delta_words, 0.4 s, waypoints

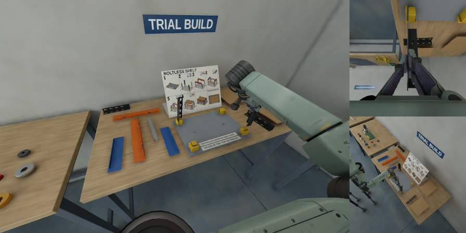R 379 311 447, 67 70 24, -34 0 94, 2. Base. Head -20 39. Camera 507, 0 63 78, 100 0 0

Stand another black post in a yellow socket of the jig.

R right 1 down 15 near 2 tipaway 0 close 2
